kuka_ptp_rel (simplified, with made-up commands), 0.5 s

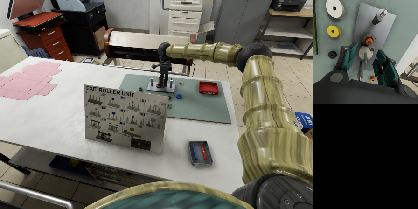R joints 94 47 70 72 98 74 -34, 888 -432 74, 0 0 -100, 85 -53 0, 55. Torso joints 811. Base. Head -24 46. Camera 125 -35 721, 64 -28 -72, -41 -91 0

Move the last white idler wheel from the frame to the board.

PTP_REL {A1 -0.92, A2 -0.42, A3 -0.24, A4 -0.69, A5 0.01, A6 -0.93, A7 -0.25}
